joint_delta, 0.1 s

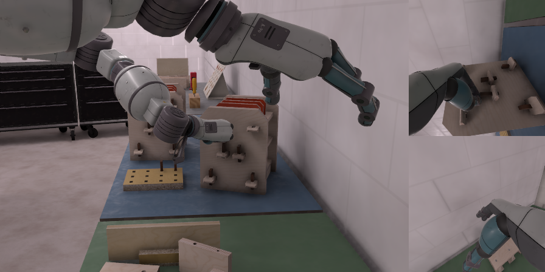R joints 117 61 -105 85 67 -40 97, 902 -435 455, 48 51 -72, 73 -69 0, 119, tips 21 -14 152, 34 129 154, 9 130 155. L joints 94 34 -110 86 8 -89 49, 848 313 192, 20 88 -42, -98 14 -17, 0, tips 21 -51 153, 25 -66 155, 9 -54 83. Torso joints 541. Base. Camera 704 -1005 565, 7 96 -26, 100 -7 -1

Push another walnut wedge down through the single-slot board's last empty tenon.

R503496502496502498498500t500500500i500501500m500500500 L494508495499496530498500t500499499i501504499m500499499 T498 B500500500
